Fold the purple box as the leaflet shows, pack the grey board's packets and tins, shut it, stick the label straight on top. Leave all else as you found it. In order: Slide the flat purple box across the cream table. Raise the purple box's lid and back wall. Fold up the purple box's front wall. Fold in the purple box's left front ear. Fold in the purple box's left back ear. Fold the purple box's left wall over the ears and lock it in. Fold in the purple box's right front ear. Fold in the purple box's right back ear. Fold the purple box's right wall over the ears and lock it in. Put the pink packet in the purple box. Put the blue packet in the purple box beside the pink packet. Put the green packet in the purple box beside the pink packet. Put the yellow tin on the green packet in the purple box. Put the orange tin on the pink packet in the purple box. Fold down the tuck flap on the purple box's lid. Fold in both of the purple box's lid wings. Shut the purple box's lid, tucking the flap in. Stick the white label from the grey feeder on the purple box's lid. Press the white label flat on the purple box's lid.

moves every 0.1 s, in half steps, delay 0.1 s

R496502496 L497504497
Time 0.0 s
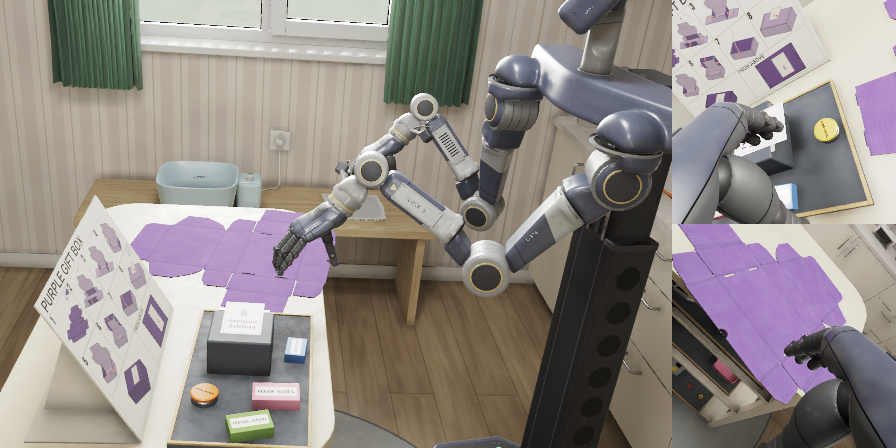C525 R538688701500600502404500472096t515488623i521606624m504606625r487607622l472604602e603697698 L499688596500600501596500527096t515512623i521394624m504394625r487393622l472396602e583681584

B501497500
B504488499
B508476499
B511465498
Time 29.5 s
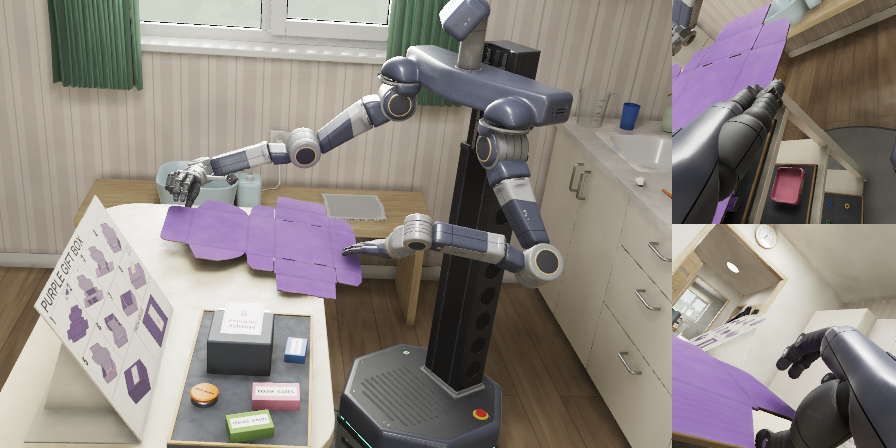C525 R416713709490550414494413450060t515510624i524584625m506584625r490540566l479539560e487694776 L543738677491599512558514420030t555396574i527357597m504346601r482355597l460377585e630709646

hold
hold
Lm500501501
R483514500
R483504503493498499500 L496504496
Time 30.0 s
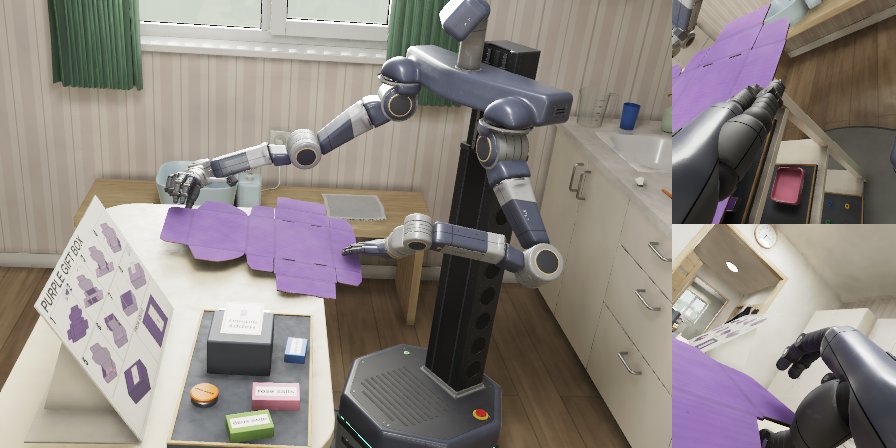C525 R416713707490550414494413450060t515510624i524584625m506584625r490540566l479539560e487695774 L543738677491599512558514420030t555396574i527357597m505346601r482355597l460377585e630709646

R483494506486498500500 L496498496m500502502
R483490506483498500500 L493470499499498499500
R482490504484498499500 L487444504500496500500
R480500503490498499500 L472452520503486503500m500500499
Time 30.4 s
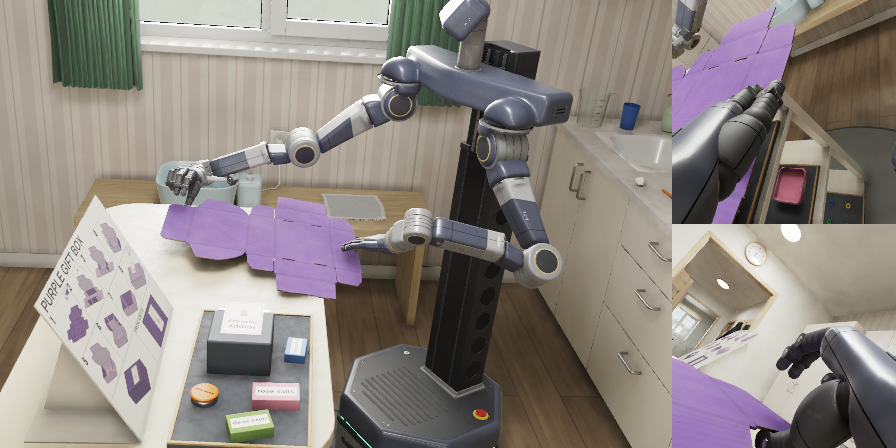C525 R416708708491541409495409460060t515509624i524584625m506584625r490540566l479539560e486694774 L542732677492599511559514420029t555396574i527357597m505347603r482355598l460377585e629709644

R480512500 L452476534506474506500m500499499
L442492541506468508500
L439502544504468507500
L438504545504468507500
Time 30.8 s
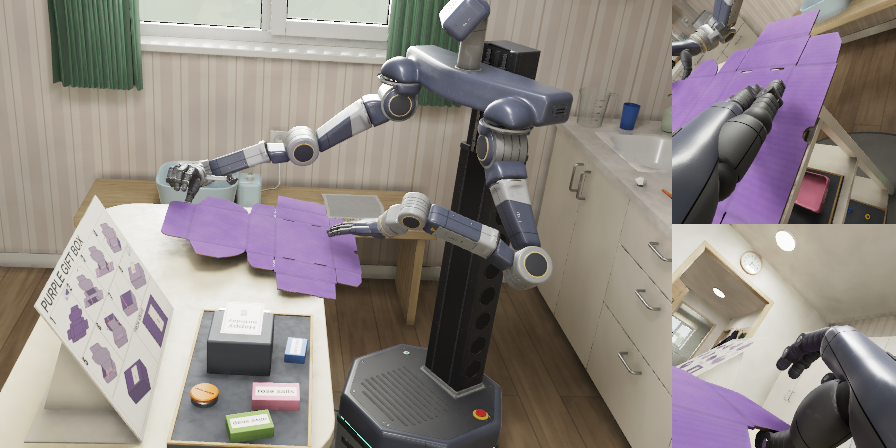C525 R416706709491538408496407462060t515509624i524584625m506584625r490540566l479539560e485692773 L534727684486598512570519432030t555396574i527357597m505346602r482355598l460377585e624711645

R480518497 L439504544506468508500
L439504544506468508500
L438508542506468508500
L446528534504474507500e497530559
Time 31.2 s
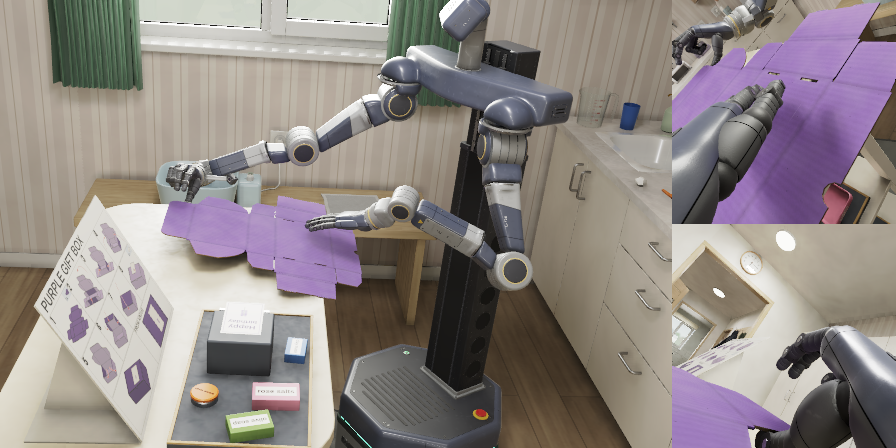C525 R416706709491538408496407462060t515509624i524584625m506584625r490540566l479539560e486692773 L521728694478597512584525452030t555396574i527357597m505347602r482355598l460377585e617719654

L458544525503480506500e513522552
L473540513
L487530501500498503500
L493526496
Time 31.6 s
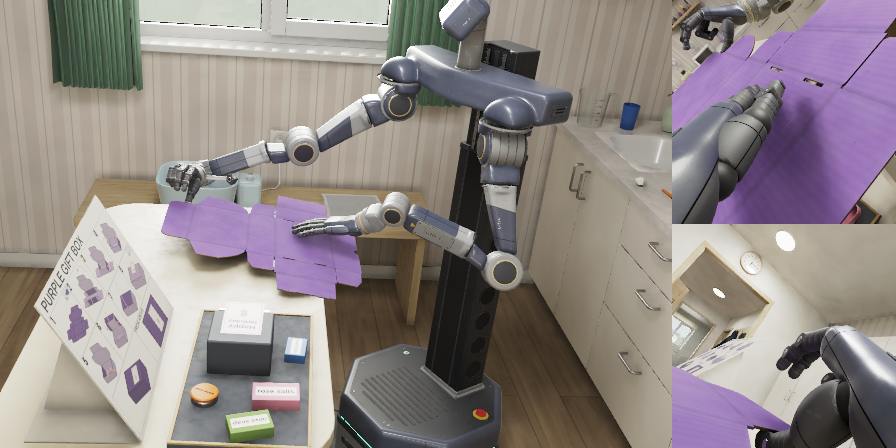C525 R416706709491538408496407462060t515509624i524584625m506584625r490540566l479539560e486692773 L513734701473596511589529466030t555396574i527357597m505347602r482355598l460377585e615724664

L496524496
L496526496499500499500
L493526496m500502503
L493520496m500503504
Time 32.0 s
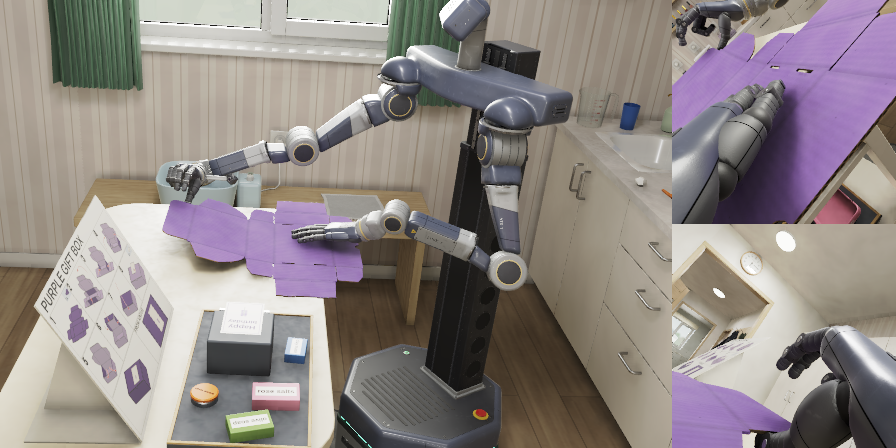C525 R416706709491538408496407462061t515508624i524584625m506584625r490540566l479539560e486692773 L512739701471595511589531466032t555396574i527355595m504344599r482354596l460377585e617723663

Li500502502m500503504
Rt500501501 L496514496i500502503m500503503r500503503
Li500503504m499503504
Rt500502500 L496512496m499504505r500503504
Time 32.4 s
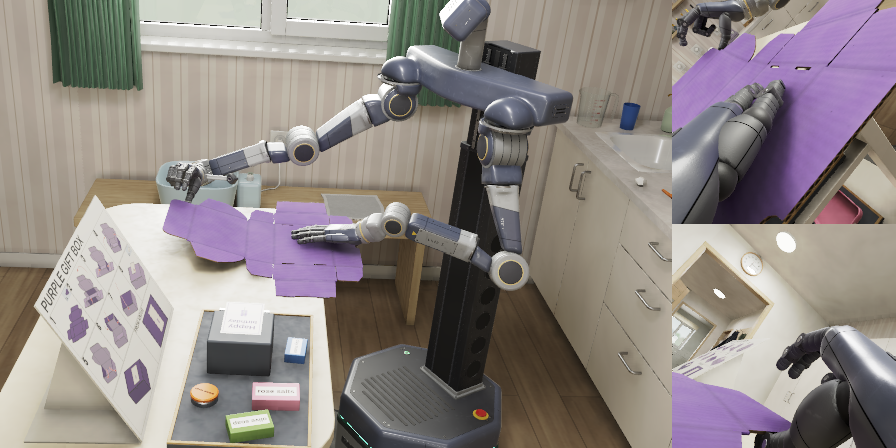C525 R416706709491538408496407463061t515508624i524584625m506584625r490540566l479539560e485692773 L512740701469595511588532466032t555396574i527355594m505344598r482353595l460377585e618723663

Lm500507507
Rt500503500 Lr500504504
R477524497 Lr500503503
R476524496 Li499503503r500504504
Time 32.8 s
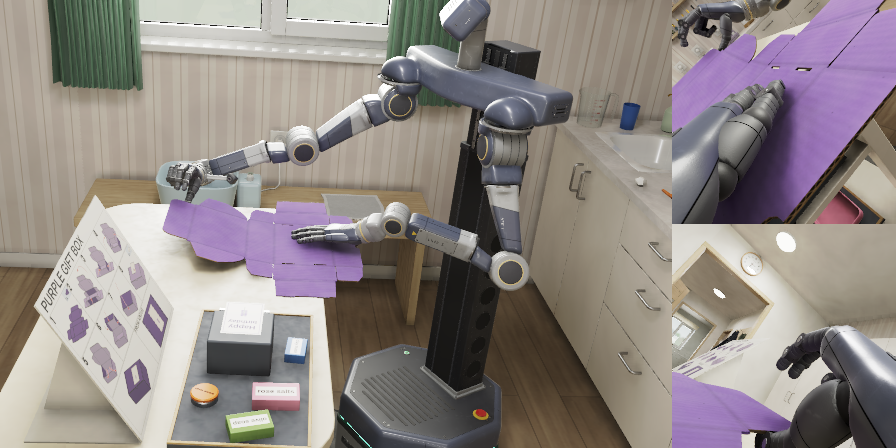C525 R416706709491538408496407463060t515509624i524584625m506584625r490540566l479539560e485692773 L512740701469594511588533466031t555396574i527355595m505345599r482354596l460377585e618723663

Lm499506506
Li499504504
Lm499506507
Lm500506507
R487500499497498497500e534556531 Li500504505r501504505
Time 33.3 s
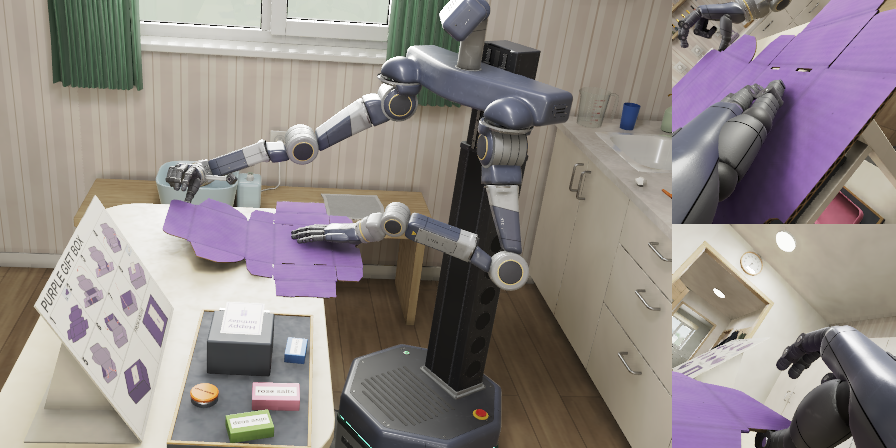C525 R416706708491538408496407463060t515510625i524584625m506584625r490540566l479539560e485691773 L512740701469594511588533466031t555396574i527356596m504345600r482355597l460377585e618723663

R506452500492494500500e554580542 Lm500507508
R524426501492494500500
R533418504497494500500 Lm500507508
R542414500503494500500
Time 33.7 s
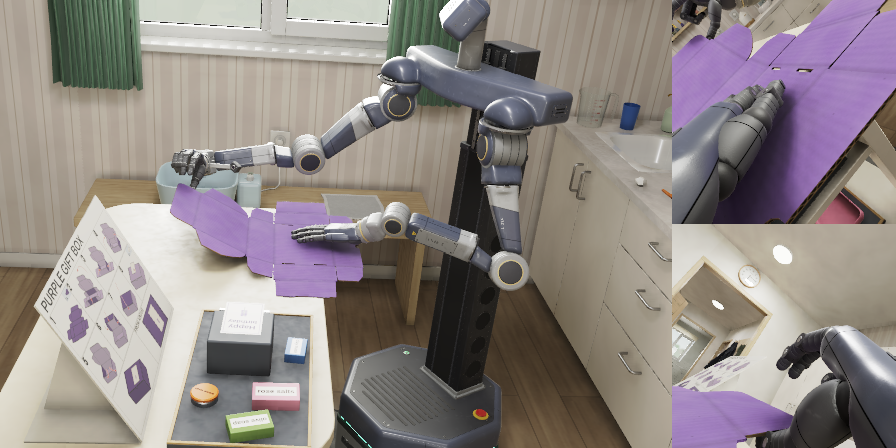C525 R421693709494534406497406466060t514510625i524584625m506584625r490540566l479539560e490700777 L512739701469594511588533466030t555396574i527357597m504346601r482355598l460377585e618723663

R551416497511494500500t500501499 Lm500507508
R561422496516494501500 Li499504504
R566428496518494501500e525522545
R572434496520494500500t501501500e518514547 Lr500503503
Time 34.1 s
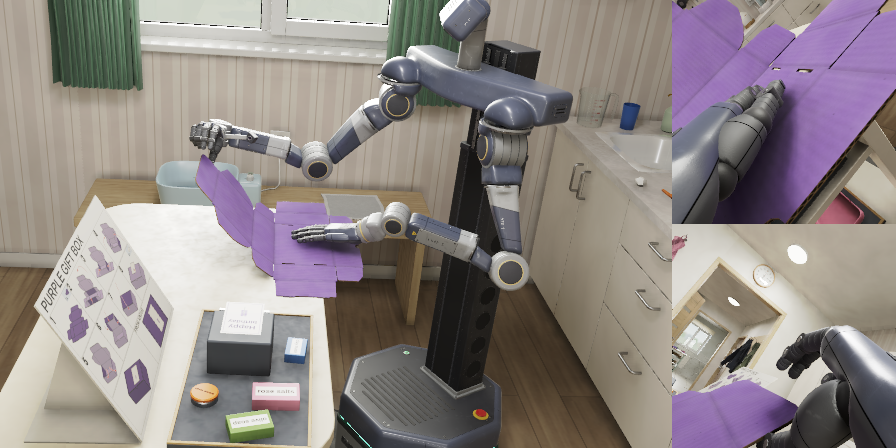C525 R434675709498543410499410457060t514509624i524584625m506584625r490540566l479539560e496707782 L512739701469594511588533466030t555396574i527357597m505346601r483355598l460377585e618723663

R579442494521494499500e516508541 Lm499508508
R585452494524494499500t502501501
R591462494525496500500
R593472494525496500500 Li499503503m500508508
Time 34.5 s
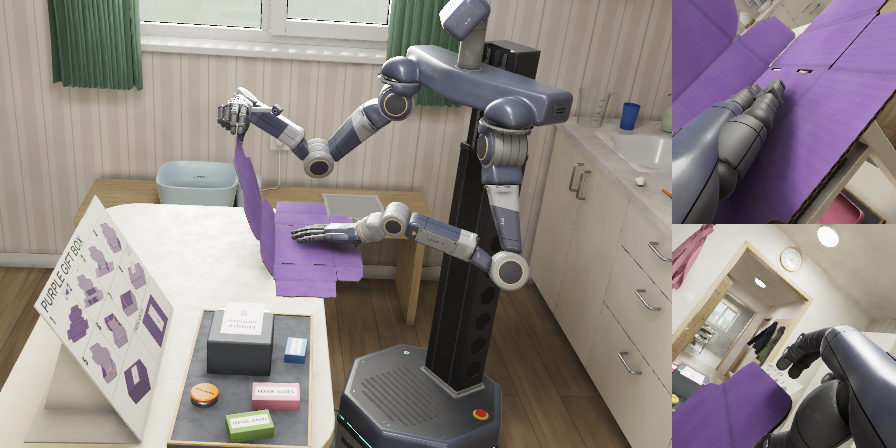C525 R453664709501558419501419442061t514509624i524584625m506584625r490540566l479539560e497707789 L512739701469594511588533466030t555396574i527357597m504346601r482356598l460377585e618723663

R596480494525496500500t502502500
R596488494525498500500e500490537
R596496494524498501500t502501500 Li500503504m500508509
R596508497520498500500 Lr501502503
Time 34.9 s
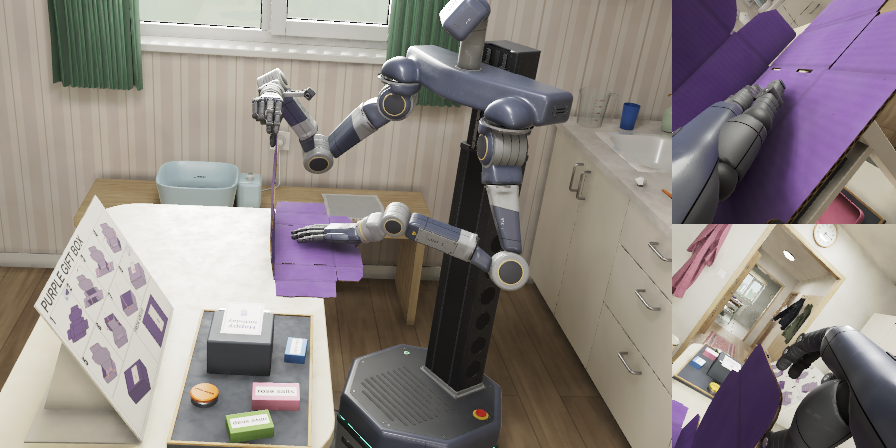C525 R475660709502573432502432427059t515510624i524584625m506584625r490540566l479539560e497705794 L512739701469594511588533466030t555396574i527357597m504346601r482356598l460377585e618723663

R595518499516502499500t502500500
R592526499516504499500
R589534499513504499500 Li499503503m500507508r500502502
R585544500513502499500e523516517
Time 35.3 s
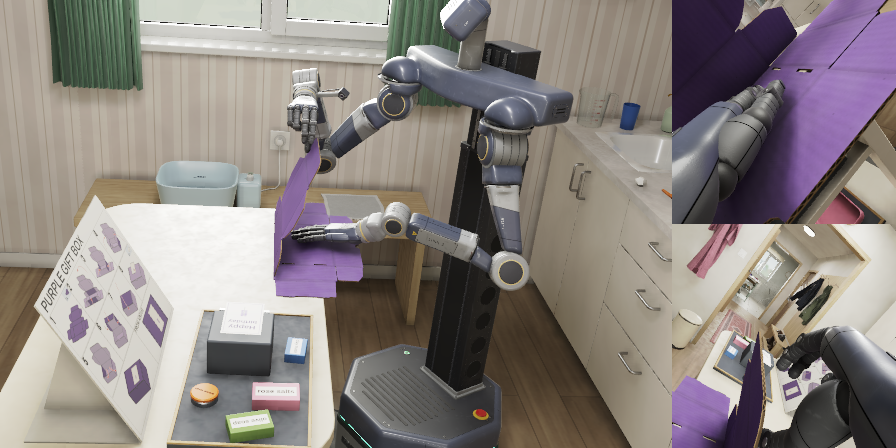C525 R497665710500581442501442419059t515510624i524584625m506584625r490540566l479539560e499706797 L512739701469594511588533466030t555396574i527357597m504346602r483355598l460377585e618723663

R582552500513502499500e525518514 Lm500507507
R578558499513504499500 Lm500508508r500502502
R571564497513504499500t501499500 Lm500507508
R551552497510502499500 Lm500509509
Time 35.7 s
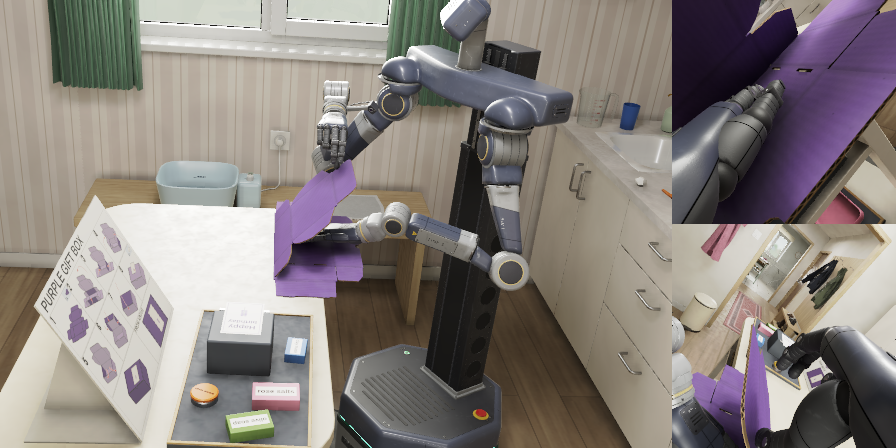C525 R514676711499586449499449414059t515510624i524584625m506584625r490540566l479539560e506712797 L512739701469594511588533466030t555396574i527357597m504346601r482355597l460377585e618723663

R521524499t501498500
Lm500510509r500503502
Lm500509509
hold
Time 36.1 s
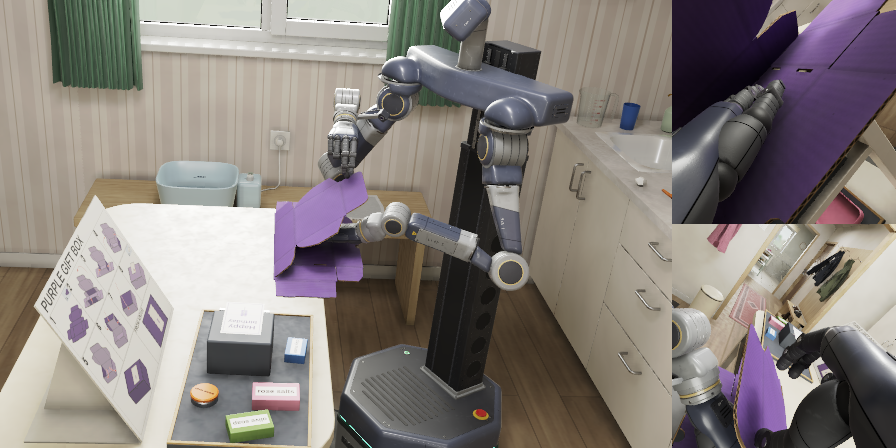C525 R521682711499588453497453412059t516510624i524584625m506584625r490540566l479539560e512716796 L512739701469594511588533466030t555396574i527357597m504346601r482356597l460377585e618723663

Lr500503503
hold
Rt500498500
Lm500509510
R499500496 Lm500510510
Rt499499500 Lr501502503
R497500497
